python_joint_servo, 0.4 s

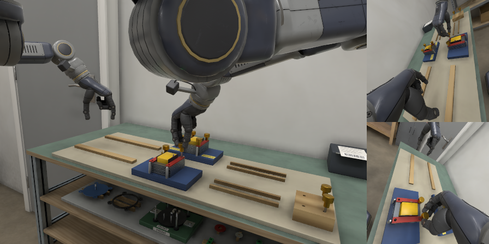R joints 37 99 -107 107 85 -36 14, 434 -29 109, -1 -2 -100, 50 87 -2, 10, tips 15 32 124, 24 58 126, 5 56 125, -10 43 56, -22 42 51. L joints 84 84 -88 102 106 -62 -37, 435 299 144, 0 -1 -100, -64 77 0, 46, tips 15 -5 125, 15 -88 126, 7 -43 74, -10 -40 66, -22 -39 60. Torso joints 565. Base. Camera -157 -336 329, 86 45 -23, 47 -88 4
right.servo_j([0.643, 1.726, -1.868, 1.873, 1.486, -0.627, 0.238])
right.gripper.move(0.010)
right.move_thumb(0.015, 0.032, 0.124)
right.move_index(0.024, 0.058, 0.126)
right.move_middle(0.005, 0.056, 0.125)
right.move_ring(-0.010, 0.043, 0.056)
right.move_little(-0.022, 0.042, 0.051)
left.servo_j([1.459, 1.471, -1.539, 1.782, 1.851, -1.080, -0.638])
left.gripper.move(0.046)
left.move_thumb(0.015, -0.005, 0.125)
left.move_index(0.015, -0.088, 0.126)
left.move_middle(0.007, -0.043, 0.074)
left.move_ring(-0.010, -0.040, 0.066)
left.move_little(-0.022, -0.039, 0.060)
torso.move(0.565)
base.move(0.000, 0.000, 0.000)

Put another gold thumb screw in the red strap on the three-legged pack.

right.servo_j([0.637, 1.704, -1.894, 1.866, 1.449, -0.610, 0.252])
right.gripper.move(0.000)
right.move_thumb(0.018, 0.054, 0.116)
right.move_index(0.022, 0.045, 0.120)
right.move_middle(0.005, 0.047, 0.120)
right.move_ring(-0.011, 0.043, 0.056)
right.move_little(-0.021, 0.042, 0.051)
left.gripper.move(0.045)
left.move_little(-0.021, -0.039, 0.060)
